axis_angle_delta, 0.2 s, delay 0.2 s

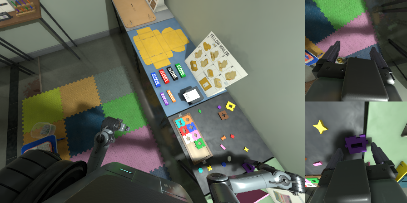R 201 -692 41, 0 1 -100, -66 -75 -1, 89. L 200 250 58, 0 0 -100, 0 -100 0, 94. Base. Camera 210 15 834, 30 9 -95, 29 -96 0

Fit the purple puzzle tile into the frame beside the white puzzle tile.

right position: 0.0 -0.2 -0.4; rotation: -0.55 -0.26 0.80 0.3
left position: 0.0 0.0 0.0
base: 0.0 0.0 0.0
